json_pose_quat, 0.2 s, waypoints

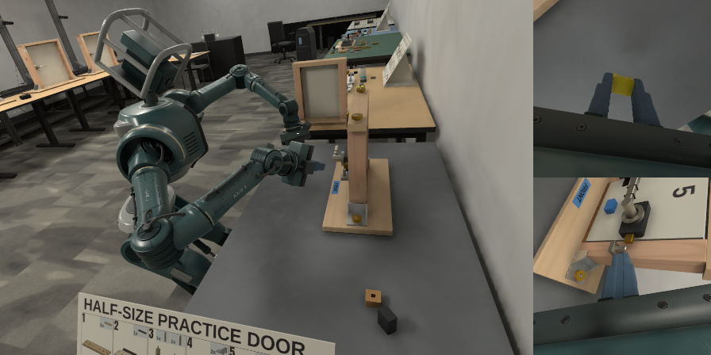R 510 -235 956, 69 55 -47, 37 29 88, 0. L 496 131 809, 10 -24 -97, -92 -39 0, 25. Base. Camera 377 -1032 1378, -2 88 -48, 99 -5 -14
{"right": {"position": [0.510, -0.235, 0.956], "rotation": [0.225, 0.372, 0.771, 0.465], "gripper": 0.000}, "left": {"position": [0.496, 0.131, 0.809], "rotation": [0.072, 0.825, -0.550, 0.110], "gripper": 0.025}, "base": [0.000, 0.000, 0.000]}

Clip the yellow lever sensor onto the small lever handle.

{"left": {"position": [0.496, 0.131, 0.823], "rotation": [0.073, 0.825, -0.550, 0.109], "gripper": 0.000}}
